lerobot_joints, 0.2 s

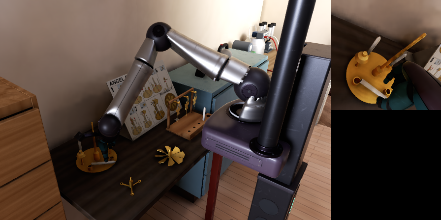R joints -13 70 41 92 80 -66 -43, 509 276 56, 0 0 -100, 87 -49 0, 20, tips 15 23 125, 15 71 126, 7 44 74, -10 40 66, -22 39 60. Torso joints 766. Base. Camera -196 796 740, 53 -69 -49, -79 -62 2
{"j1.pos": -13.3, "j2.pos": 70.4, "j3.pos": 41.0, "j4.pos": 92.3, "j5.pos": 79.5, "j6.pos": -65.9, "j7.pos": -43.3, "grip.pos": 21, "thumb_x.pos": 15.1, "thumb_y.pos": 22.6, "thumb_z.pos": 124.6, "index_x.pos": 15.5, "index_y.pos": 70.8, "index_z.pos": 125.9, "middle_x.pos": 6.6, "middle_y.pos": 44.1, "middle_z.pos": 73.8, "ring_x.pos": -10.1, "ring_y.pos": 40.0, "ring_z.pos": 65.9, "little_x.pos": -21.7, "little_y.pos": 39.0, "little_z.pos": 59.6, "t1.pos": 765.7, "forward.pos": 0.0, "left.pos": 0.0, "turn_left.pos": 0.0}

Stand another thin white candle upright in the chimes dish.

{"j1.pos": -14.4, "j2.pos": 73.7, "j3.pos": 39.3, "j4.pos": 90.4, "j5.pos": 77.1, "j6.pos": -64.5, "j7.pos": -42.2, "grip.pos": 20, "thumb_x.pos": 15.1, "thumb_y.pos": 22.7, "thumb_z.pos": 124.6, "index_x.pos": 15.4, "index_y.pos": 70.9, "index_z.pos": 125.9, "middle_x.pos": 6.6, "middle_y.pos": 44.1, "middle_z.pos": 73.8, "ring_x.pos": -10.2, "ring_y.pos": 40.3, "ring_z.pos": 66.6, "little_x.pos": -21.4, "little_y.pos": 39.0, "little_z.pos": 59.7, "t1.pos": 765.7, "forward.pos": -0.1, "left.pos": -0.1, "turn_left.pos": 0.0}
